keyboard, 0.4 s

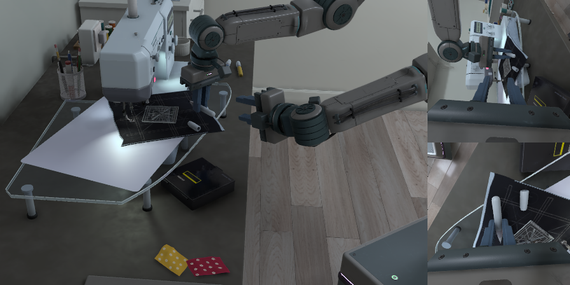R -25 696 1332, -7 99 8, -76 0 -66, 13. L 78 610 1156, -59 24 77, 18 97 -16, 34. Camera 821, 1 52 85, 100 -2 0

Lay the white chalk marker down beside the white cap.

R> f8 w1 x13
